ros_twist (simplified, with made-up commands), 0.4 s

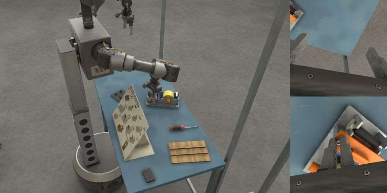R 413 -210 938, 0 0 -100, -29 96 0, 8. L 361 140 1333, 0 0 -100, 0 100 0, 110. Base. Camera -248 -1452 2124, 33 69 -64, 91 -42 0

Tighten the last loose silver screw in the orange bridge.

right_twist: {linear: {x: 0.000, y: 0.000, z: 0.000}, angular: {x: 0.00, y: 0.00, z: -0.01}}
right_gripper: {position: 0.023}
left_twist: {linear: {x: 0.000, y: 0.000, z: 0.000}, angular: {x: 0.00, y: 0.00, z: 0.00}}
left_gripper: {position: 0.110}
cmd_vel: {linear: {x: 0.000, y: 0.000}, angular: {z: 0.000}}
